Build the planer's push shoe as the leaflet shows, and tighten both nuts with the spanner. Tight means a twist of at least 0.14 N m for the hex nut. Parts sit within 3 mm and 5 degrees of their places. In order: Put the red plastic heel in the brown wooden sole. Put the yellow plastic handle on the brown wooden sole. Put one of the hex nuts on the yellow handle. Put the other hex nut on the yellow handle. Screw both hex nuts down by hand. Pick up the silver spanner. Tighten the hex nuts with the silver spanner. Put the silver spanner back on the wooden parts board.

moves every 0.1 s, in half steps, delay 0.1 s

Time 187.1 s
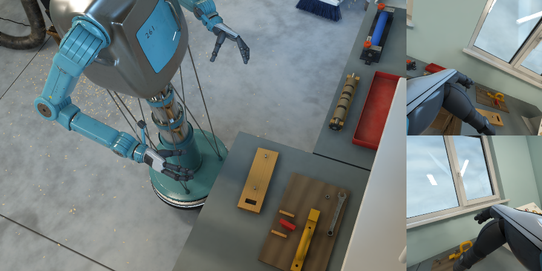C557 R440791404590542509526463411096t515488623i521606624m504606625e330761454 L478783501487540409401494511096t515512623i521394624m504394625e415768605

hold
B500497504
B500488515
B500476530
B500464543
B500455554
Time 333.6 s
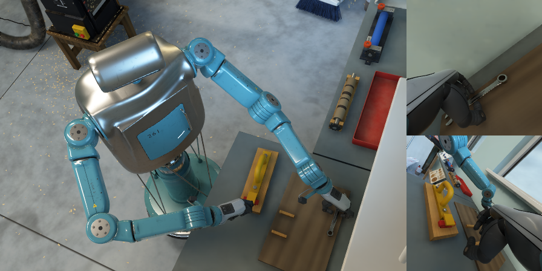C557 R479844379528596509590471532010t517529607i518565608m506543574e375795355 L561867382500599485409507541013t517473606i517433608m506457574e505810464

hold
L501506501
hold
Lt500498500i500503499
Lt500496500i500506499
hold
Li500505500
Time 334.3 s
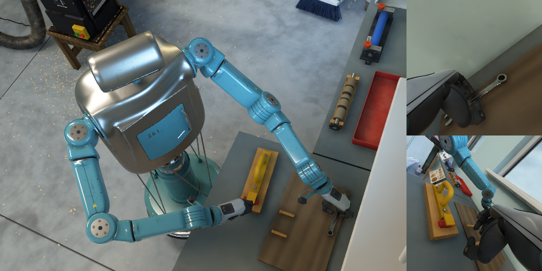C557 R479844379528596510590471532010t517529607i518565608m506543574e375795355 L561868382500599485409507541008t517470606i518437607m506457574e505810464

Lt500498501i500505501
Lt500498501
Lt500498501i501505500
Lt500497500i500500499
Lt500496500
Lt500500499i500502499
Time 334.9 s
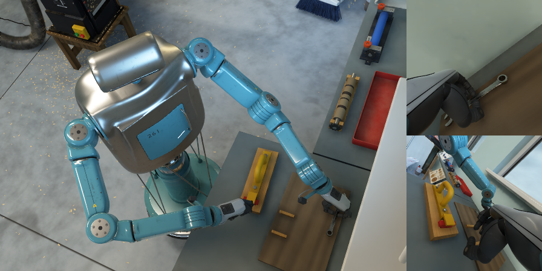C557 R479844379528596510590471532010t517529607i518565608m506543574e375795355 L561868382500599485409507541003t517467606i518442608m506457574e505810464

Lt501499499i501506498m500500498
Lm500500497
Lm500500497
Lt500498500m500500497
Lm500500497
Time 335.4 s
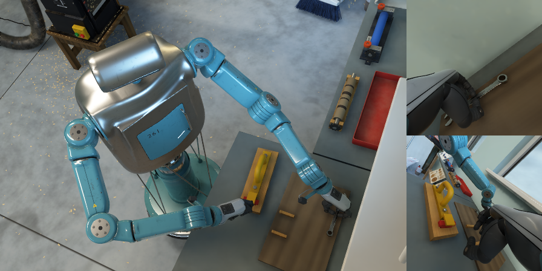C557 R479844379528596510590471532010t517529607i518565608m506543574e375795355 L561868382500599484409507541002t518466606i519443608m506456571e505810464

Lm500500497
hold
Lm500500497
L499502501
L499498501500500500500
L500492500m500499498
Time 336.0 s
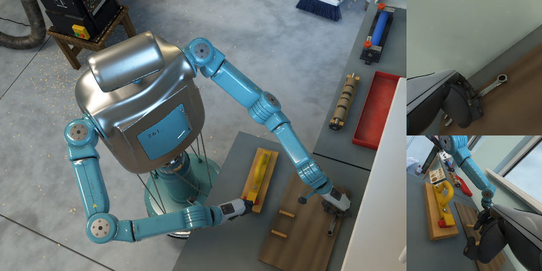C557 R479844379528596510590471532010t517529607i518565608m506543574e375795355 L561867382500599484409507541002t518466606i519443608m506456566e505810464

L500486500
L500478500
L501476501i500502499
L500474500t499499498m500500501
L500478500m500501502
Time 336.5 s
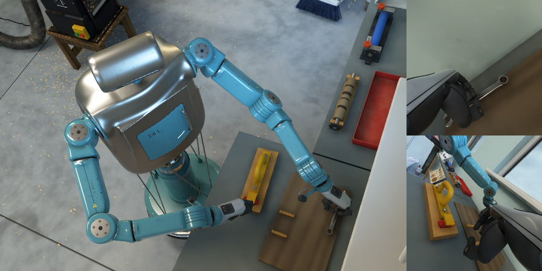C557 R479844379528596510590471532010t517529607i518565608m506543574e375795355 L561862382501599484409507541002t518467607i519444608m506455564e507809466

L500488500e507492504
Lt500498498
hold
Li501503499m500499499
R500500503t500503500i500497500 L501498501
